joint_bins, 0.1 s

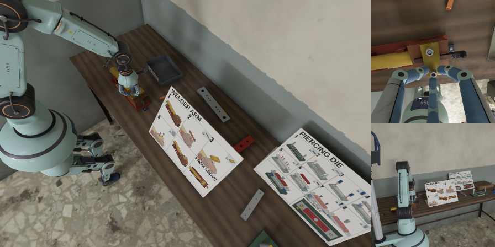R joints 14 14 115 3 43 109, 395 -100 108, -1 1 -100, -57 -82 0, 20, tips 0 -18 146, 16 9 146, -16 9 146. Torso joints 262. Base. Camera 213 -737 930, 32 36 -88, 81 -59 6

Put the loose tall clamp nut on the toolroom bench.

128 128 128 128 127 169 37 128 128 128 128 128 128 128 128 128 128 128 128 128
